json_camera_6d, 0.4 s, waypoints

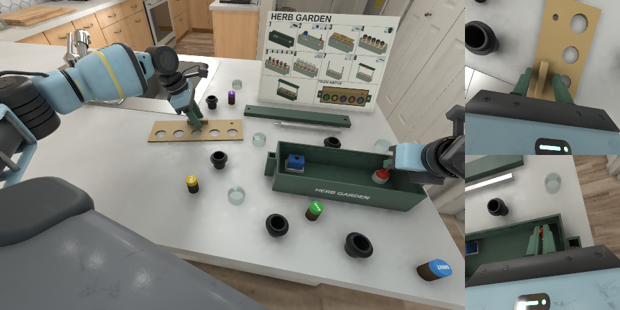R 379 23 472, 10 13 99, 98 14 -11, 5. L -113 -117 663, 35 62 70, 3 74 -67, 42. Base. Head 26 47. Camera 1342, 0 -68 -73
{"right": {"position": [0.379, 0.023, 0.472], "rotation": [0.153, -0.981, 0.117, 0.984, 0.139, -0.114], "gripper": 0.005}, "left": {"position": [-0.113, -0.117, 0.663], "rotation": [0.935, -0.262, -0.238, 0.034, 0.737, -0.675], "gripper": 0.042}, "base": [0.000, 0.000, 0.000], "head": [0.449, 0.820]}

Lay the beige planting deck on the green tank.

{"right": {"position": [0.379, 0.023, 0.472], "rotation": [0.153, -0.980, 0.125, 0.984, 0.138, -0.116], "gripper": 0.018}, "left": {"position": [-0.113, -0.117, 0.663], "rotation": [0.934, -0.267, -0.239, 0.038, 0.737, -0.675], "gripper": 0.000}, "base": [0.000, 0.000, 0.000], "head": [0.446, 0.819]}
